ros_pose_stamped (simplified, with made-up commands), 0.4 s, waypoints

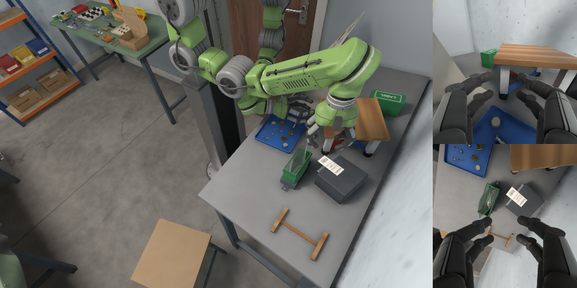R 499 -153 261, 0 0 -100, 89 46 0, 43, tips 18 -29 146, 18 29 146, -18 29 146, -18 -29 146. L 342 90 95, 82 55 -16, 56 -83 3, 42, tips 18 29 146, 18 -29 146, -18 -29 147, -18 29 146. Base. Camera 601 -597 817, -51 36 -78, 74 65 -18
right_pose: {position: {x: 0.4993, y: -0.1525, z: 0.2609}, orientation: {x: 0.521, y: 0.854, z: -0.001, w: 0.001}}
right_gripper: {position: 0.0427}
right_thumb: {thumb_x: 0.0182, thumb_y: -0.0293, thumb_z: 0.1464}
right_index: {index_x: 0.0184, index_y: 0.0295, index_z: 0.1462}
right_middle: {middle_x: -0.0184, middle_y: 0.0285, middle_z: 0.1461}
right_ring: {ring_x: -0.0184, ring_y: -0.0287, ring_z: 0.1461}
left_pose: {position: {x: 0.3418, y: 0.0903, z: 0.0948}, orientation: {x: -0.727, y: -0.233, z: -0.621, w: 0.180}}
left_gripper: {position: 0.0417}
left_thumb: {thumb_x: 0.0183, thumb_y: 0.0286, thumb_z: 0.1463}
left_index: {index_x: 0.0184, index_y: -0.0292, index_z: 0.1464}
left_middle: {middle_x: -0.0184, middle_y: -0.0287, middle_z: 0.1466}
left_ring: {ring_x: -0.0184, ring_y: 0.0288, ring_z: 0.1461}
base: {forward: 0.0000, left: 0.0000, turn_left: 0.000}

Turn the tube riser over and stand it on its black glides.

right_pose: {position: {x: 0.4994, y: -0.1530, z: 0.2608}, orientation: {x: 0.521, y: 0.854, z: -0.001, w: 0.001}}
right_gripper: {position: 0.0434}
right_thumb: {thumb_x: 0.0183, thumb_y: -0.0290, thumb_z: 0.1459}
right_index: {index_x: 0.0184, index_y: 0.0295, index_z: 0.1463}
right_middle: {middle_x: -0.0184, middle_y: 0.0279, middle_z: 0.1461}
right_ring: {ring_x: -0.0184, ring_y: -0.0286, ring_z: 0.1461}
left_pose: {position: {x: 0.3397, y: 0.0887, z: 0.0989}, orientation: {x: -0.726, y: -0.234, z: -0.621, w: 0.182}}
left_gripper: {position: 0.0426}
left_index: {index_x: 0.0184, index_y: -0.0298, index_z: 0.1462}
left_middle: {middle_x: -0.0184, middle_y: -0.0291, middle_z: 0.1466}
left_ring: {ring_x: -0.0184, ring_y: 0.0291, ring_z: 0.1461}
base: {forward: 0.0001, left: 0.0000, turn_left: 0.000}
